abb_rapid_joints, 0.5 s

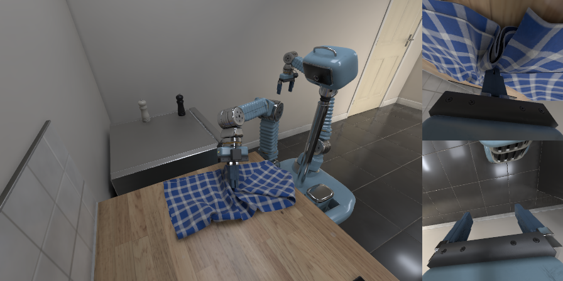R joints -12 12 16 64 -23 113 21, 425 -203 931, 0 0 -100, 0 100 0, 94. L joints 99 -22 -16 84 -24 69 57, -189 567 931, -58 26 -77, -24 -96 -14, 2. Torso joints 238. Camera -575 806 1405, 77 -33 -55, -41 -91 -4
T_ROB_R: MoveAbsJ [-11.7,11.6,16.5,63.5,-22.8,113.5,20.6], vmax, fine, tool0;
T_ROB_R: g_MoveTo 94.0;
T_ROB_L: MoveAbsJ [98.9,-21.6,-16.2,84.2,-24.3,69.1,57.4], vmax, fine, tool0;
T_ROB_L: g_MoveTo 2.1;
Set_torso [238.3];

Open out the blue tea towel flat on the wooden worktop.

T_ROB_R: MoveAbsJ [-11.8,11.6,16.5,63.4,-22.8,113.6,20.6], vmax, fine, tool0;
T_ROB_L: MoveAbsJ [98.6,-21.9,-17.4,83.7,-23.4,69.8,56.2], vmax, fine, tool0;
T_ROB_L: g_MoveTo 30.1;
